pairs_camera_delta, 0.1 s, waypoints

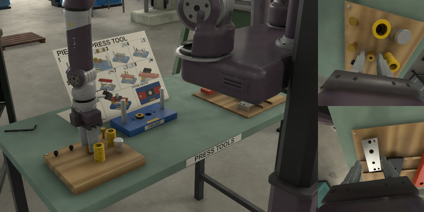R 367 -50 1424, 1 91 42, -69 -29 66, 58. L -209 116 1112, 2 91 41, 65 30 -70, 36. Base. Camera 594, -2 -91 -42

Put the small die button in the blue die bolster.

R: position x=+0 y=+0 z=+1 | L: position x=+0 y=+0 z=+0 grip=-36 | base forward=+0 left=+0 turn_left=+0.0
